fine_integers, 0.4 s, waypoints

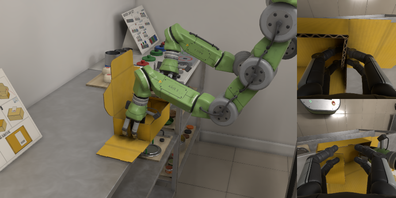R 475 -34 139, 2 41 -91, 5 91 41, 40, tips 18 -28 147, 18 28 147, -18 28 146, -18 -27 146. L 561 121 18, 22 -1 -98, 5 100 0, 0, tips 18 -2 142, 18 -14 143, -18 -8 143, -18 6 143. Base. Camera 115 1332 720, 28 -88 -39, -95 -31 3
47475,-3440,13850,753,30627,6568,4011,1814,-2816,14674,1842,2795,14659,-1842,2817,14633,-1842,-2749,14597,56091,12147,1803,798,29228,-89,0,1779,-183,14244,1842,-1431,14267,-1842,-766,14329,-1842,638,14289,0,0,0

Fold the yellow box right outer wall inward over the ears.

47241,-11325,16492,788,30182,8194,4063,1843,-2812,14657,1842,2770,14656,-1842,2824,14627,-1842,-2544,14621,55991,12050,238,706,29137,-52,0,1618,-1161,13842,1842,-7,13926,-1842,521,13776,-1842,-692,13617,-6,1,-1
